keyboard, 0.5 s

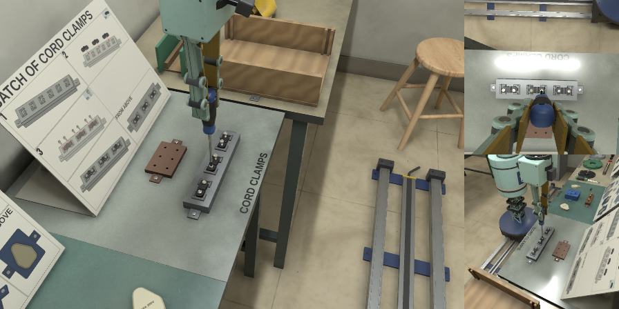R -49 515 646, 0 100 0, -40 0 -92, 32. Camera 726, 0 71 70, 100 0 0

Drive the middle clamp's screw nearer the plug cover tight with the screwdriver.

> w1 e17 x32
